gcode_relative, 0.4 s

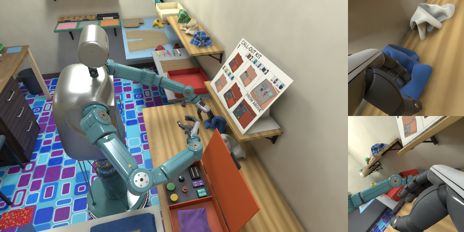R 470 -148 240, -46 88 -14, 89 46 -1, 39, tips 15 20 124, 21 74 125, 4 74 125. L 682 45 26, 15 -14 -98, -72 66 -21, 40, tips 15 -20 124, 21 -75 125, 4 -75 125. Base. Camera 234 -949 1012, 17 73 -66, 97 -23 0

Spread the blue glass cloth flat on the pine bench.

T1 G91 G1 X1.9 Y8.0 Z0.4 A1.4 B0.3 C0.2 S39.5
T2 G91 G1 X0.3 Y-0.4 Z-0.8 A0.0 B0.0 C0.0 S40.1
